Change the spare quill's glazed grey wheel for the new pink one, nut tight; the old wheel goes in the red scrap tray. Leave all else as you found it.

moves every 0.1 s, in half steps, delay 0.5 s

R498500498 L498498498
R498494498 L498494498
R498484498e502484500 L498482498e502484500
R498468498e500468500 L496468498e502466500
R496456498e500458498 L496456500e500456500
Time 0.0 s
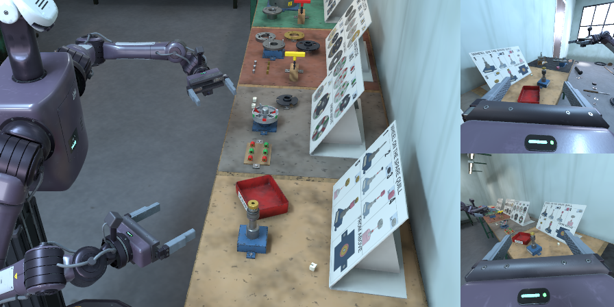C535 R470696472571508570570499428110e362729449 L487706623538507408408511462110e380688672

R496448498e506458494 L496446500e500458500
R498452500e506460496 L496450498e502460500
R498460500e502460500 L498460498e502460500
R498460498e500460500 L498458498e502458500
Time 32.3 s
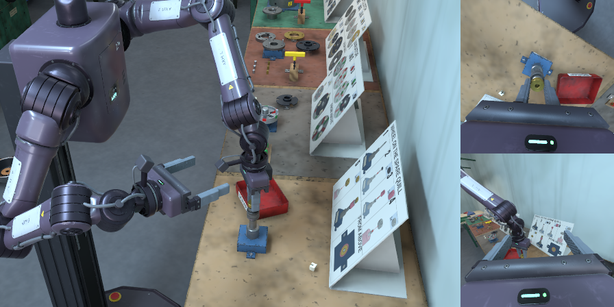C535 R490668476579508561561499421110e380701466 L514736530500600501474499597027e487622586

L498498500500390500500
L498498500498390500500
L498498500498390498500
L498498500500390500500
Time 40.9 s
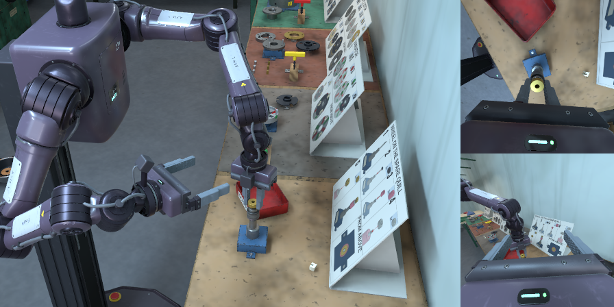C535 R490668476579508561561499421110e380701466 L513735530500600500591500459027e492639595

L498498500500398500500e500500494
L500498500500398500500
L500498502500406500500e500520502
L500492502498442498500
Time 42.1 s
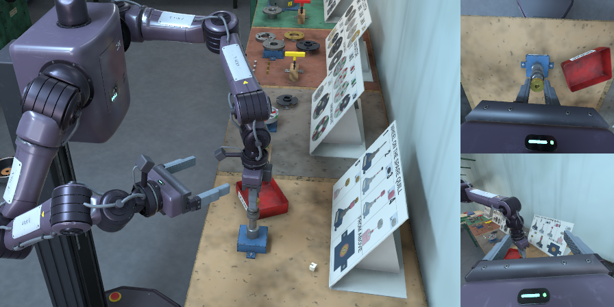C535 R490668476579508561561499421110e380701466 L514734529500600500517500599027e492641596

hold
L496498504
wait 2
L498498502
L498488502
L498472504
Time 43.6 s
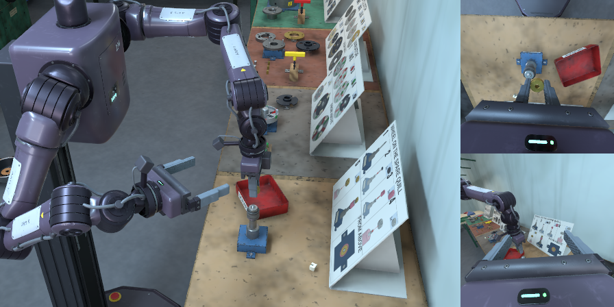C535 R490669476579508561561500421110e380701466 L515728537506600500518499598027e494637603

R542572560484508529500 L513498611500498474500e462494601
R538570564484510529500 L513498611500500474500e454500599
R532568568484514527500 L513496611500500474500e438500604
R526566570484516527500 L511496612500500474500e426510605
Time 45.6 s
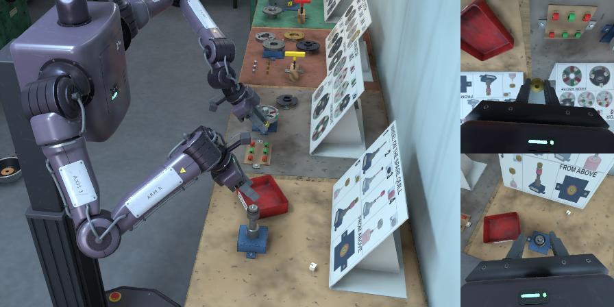C535 R513724530557580516526500403050e426706472 L525726612561579500514489598027e456638678

hold
hold
hold
R500514496500500500488
R504532496
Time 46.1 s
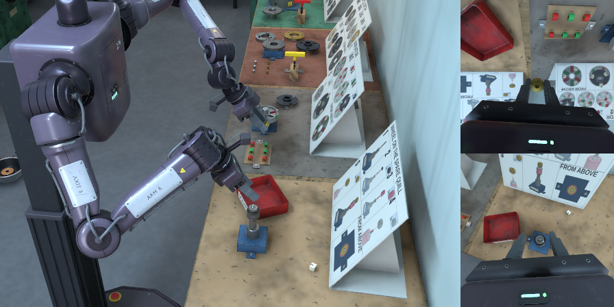C535 R513725531557580516526500404050e426706471 L525726613561579500514489598027e456638678

R506544496
R506546496
R502538496
R500524498
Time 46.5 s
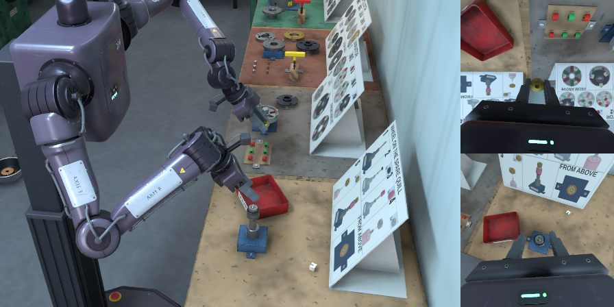C535 R514725530557580516526500404050e426706471 L525726612561579500514489598027e456638678

R498510498500502498500
hold
hold
R498498498500500500462
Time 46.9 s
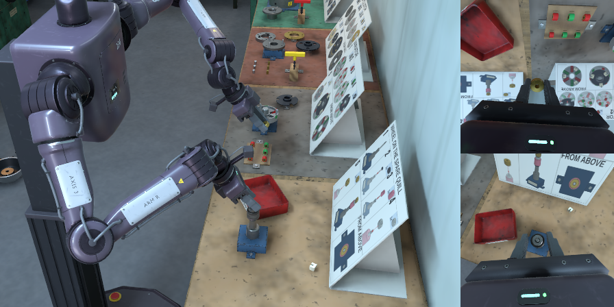C535 R515735530557581515526500403038e424702463 L525726612561579500514489598027e456638678

hold
hold
hold
hold
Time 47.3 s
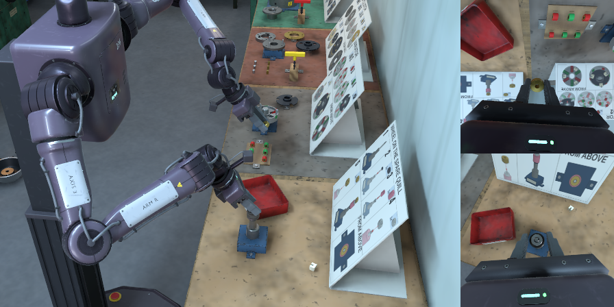C535 R515737530558580515525499403038e423700460 L525726612561579500514489598027e456638678

hold
hold
hold
R500486496
R498472496
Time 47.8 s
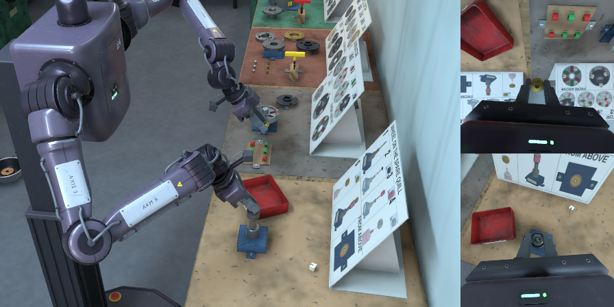C535 R515737530557581515526499403023e423700460 L525726613561579500514489598027e456638678

R490464493
R477466489
R452482477500502500500
R432504464500506500500e439486458
R423530461500506500500e429458424
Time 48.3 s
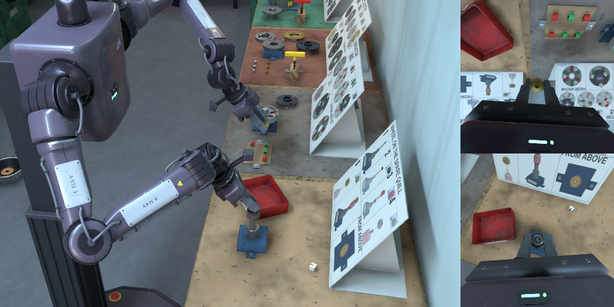C535 R515735530557580515526500403022e423701461 L525726613561579500514489598027e456638678

R432552466502504500500e440434412
R454576477e466438430
R477592487500502498500
R492600493
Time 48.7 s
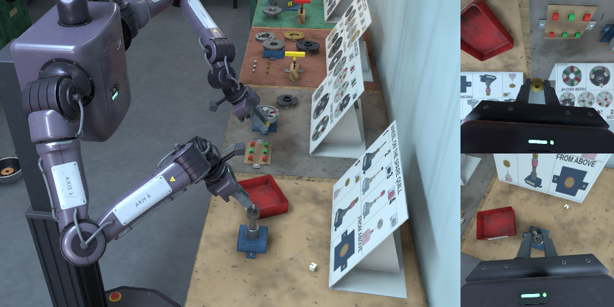C535 R508730526558580514524500403022e420702462 L526726613561579500514489598027e456638678

R498596496
R498578500
R496560502
R498540500
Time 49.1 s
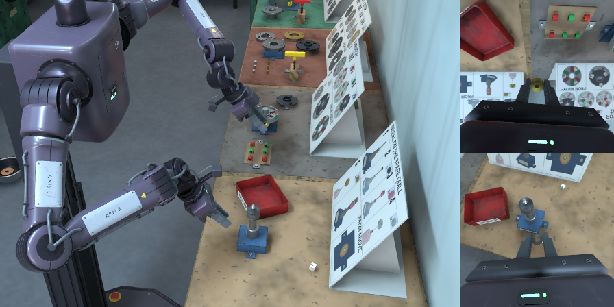C535 R496744520558581513521500402022e407691446 L525726612561579500514489598027e456638678

R498522500500500500517
R498510500
hold
hold
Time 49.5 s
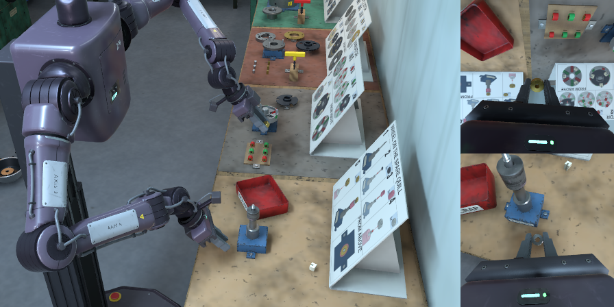C535 R495763519558580512521500402022e408691446 L525726612561579500514489598027e456638678

R498498500
hold
hold
hold
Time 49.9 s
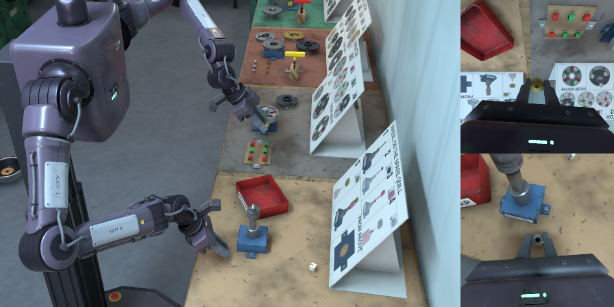C535 R495768519558580512521500402028e408693448 L525726612561579500514489598027e456638678

hold
hold
R498500500
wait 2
R498498500
hold
R498496500
R498482498
R498464498500500500515
R498442500
R498422500
R500410500e493490490
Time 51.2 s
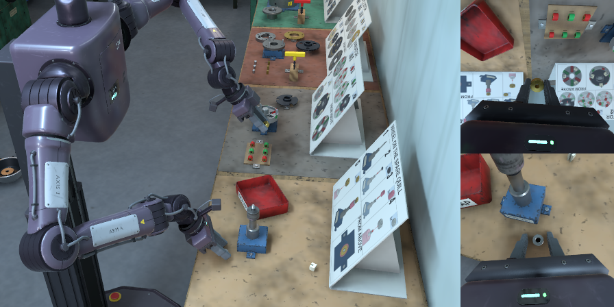C535 R495768520558580512521500402039e408693448 L525726612561579500514489598027e456638678

R504410506e496504502
R517430515500498500500
R534454526500494500500
R550480533502494500500
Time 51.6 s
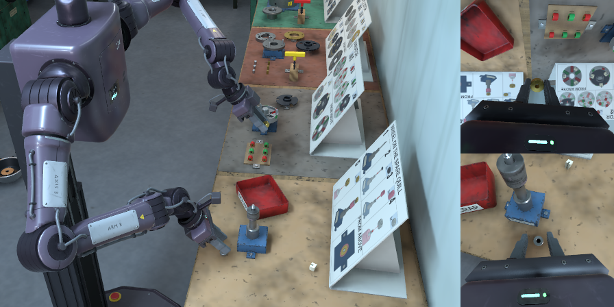C535 R495760520558580512521500402039e408691446 L525726612561579500514489598027e456638678

R558502534502494500500
R554510529
R541510517500498500500
R529506510
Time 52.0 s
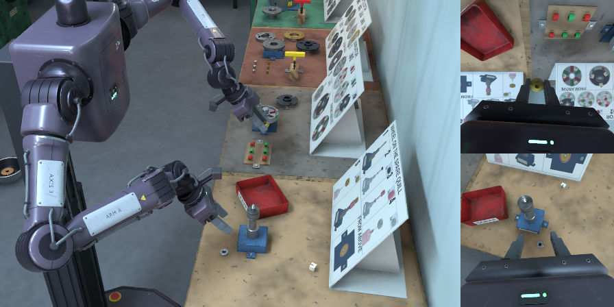C535 R497742521558580512521500402054e408691446 L525726612561579500514489598027e456638678

R520504505
R510502501
hold
hold
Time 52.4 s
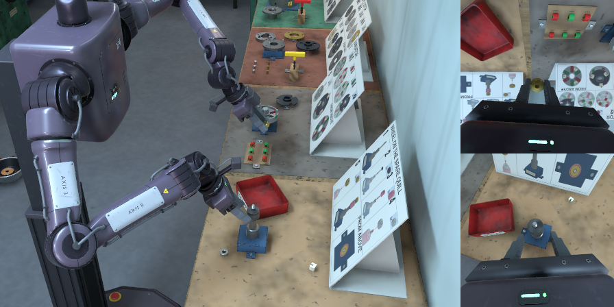C535 R510741528558580515525500403054e417698455 L525726612561579500514489598027e456638678

R498498498500500500460
R498498498500500500460
R498500498500500500460
hold
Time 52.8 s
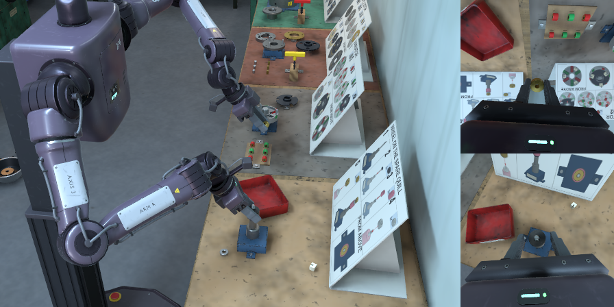C535 R515742530558580516526500403054e421699458 L525726612561579500514489598027e456638678

R498498498500500500460
R498498498500500500467
hold
hold
hold
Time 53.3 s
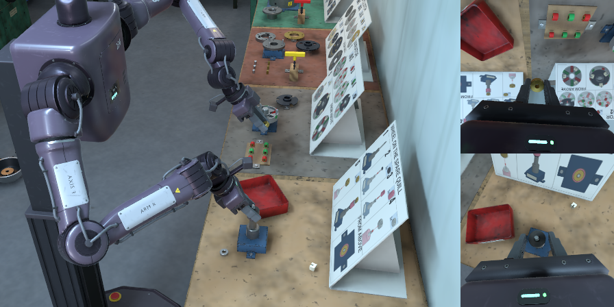C535 R515742530558580516526500403039e422699458 L525726612561579500514489598027e456638678

hold
R498482498
R498462498e499514518
R498450498e502520530
R498446502e510524539
R501454514500496498500e516518539
R506466532502492496500e524510533
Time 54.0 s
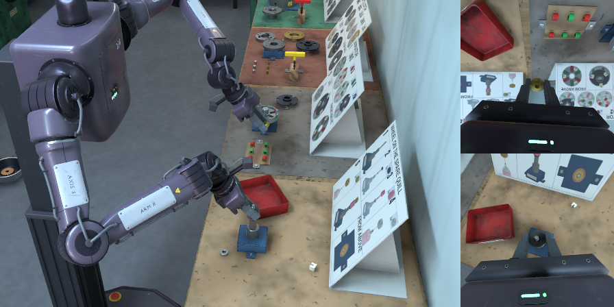C535 R515742530557580516526500403032e422700459 L525726612561579500514489598027e456638678

R514490559502492496500e536502524
R517516583500492496500e547494519
R514534593500492498500e551488517
R508546592500494500500
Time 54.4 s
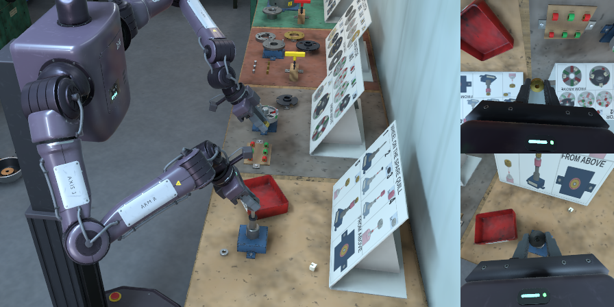C535 R515733530558580516526500403032e422703464 L525726612561579500514489598027e456638678

R506552590502494500500
R505554588502494502500
R507554582500494502500
R509550574500494500500
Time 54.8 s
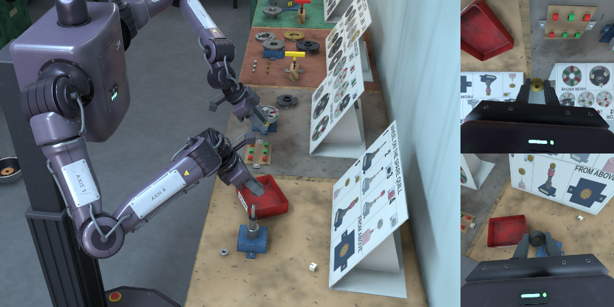C535 R518731542559579519532500405032e429704470 L525726612561579500514489598027e456638678

R507542552500496500500
R504530528
R501514510500498500500
hold
